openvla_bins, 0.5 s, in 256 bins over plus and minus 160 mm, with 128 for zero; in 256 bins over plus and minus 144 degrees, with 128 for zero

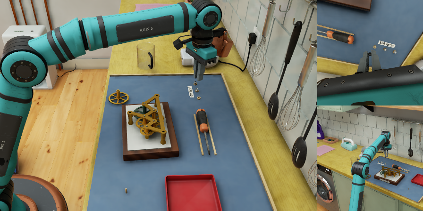R 140 -105 1067, -1 80 60, -50 -53 69, 9. Camera 694, 1 -80 -61

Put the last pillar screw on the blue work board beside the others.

133 167 171 128 132 131 15
